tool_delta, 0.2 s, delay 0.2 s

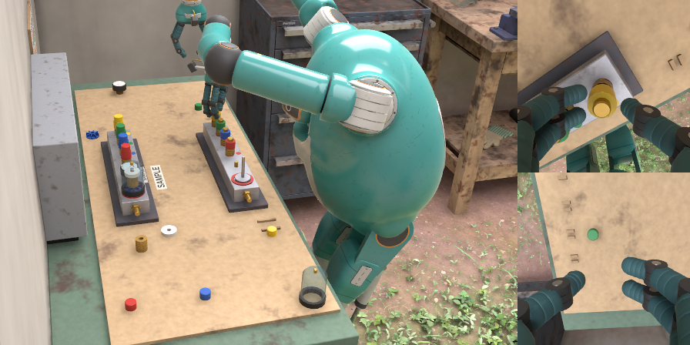R -166 772 1952, -1 100 0, -96 0 -27, 32, tips 0 -25 145, 12 24 146, -12 24 147. L -80 864 1752, 0 100 0, 34 0 94, 30, tips 0 24 146, 12 -23 147, -12 -24 147. Base. Camera 973, 2 52 85, 100 -5 0

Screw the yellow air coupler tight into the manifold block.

R500500500500500500501t500499500i500500500m500500500 L501499500500500392500t500500500i500501500m500500500
